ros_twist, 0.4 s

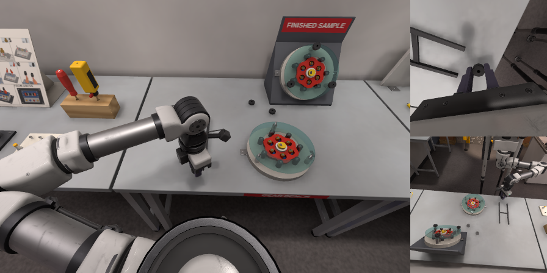R 533 47 46, 0 0 -100, -86 -52 0, 26. Base. Head 3 50. Camera 246 4 548, 64 3 -77, 5 -100 0

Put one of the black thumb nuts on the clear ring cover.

twist: {linear: {x: 0.042, y: -0.158, z: 0.111}, angular: {x: 0.00, y: -0.01, z: 0.08}}
gripper: {position: 0.000}
cmd_vel: {linear: {x: 0.000, y: 0.000}, angular: {z: 0.000}}
head: {pan: 0.00, tilt: 0.00}
